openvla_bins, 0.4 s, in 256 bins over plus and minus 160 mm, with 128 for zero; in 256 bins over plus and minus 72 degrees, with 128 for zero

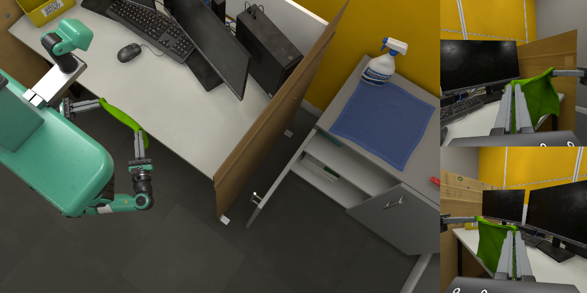R -294 -45 1431, -11 -97 20, 99 -11 4, 3. L -455 -159 1467, 98 -20 -4, 18 94 -29, 5. Base. Camera 2313, 0 -30 -95

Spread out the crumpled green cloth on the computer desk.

128 130 135 125 128 128 0 128 130 135 127 126 129 20 128 128 128
